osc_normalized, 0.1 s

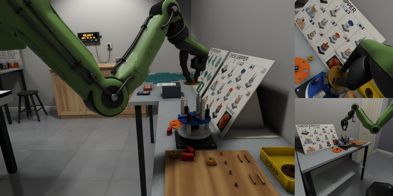R 564 -226 221, 0 0 -100, 97 -26 0, 3, tips 15 33 124, 16 59 125, 6 45 63, -10 43 55. Base. Camera 42 -677 352, 57 77 -27, 79 -61 -5

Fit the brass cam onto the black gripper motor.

[0.000, 0.000, 0.000, 0.000, 0.000, 0.000, 1.00, 0.000, 0.000, 0.000, 0.000, 0.000, 0.000, 0.000, 0.000, 0.000, 0.000, 0.000, 0.000, 0.000, 0.000, -0.006]
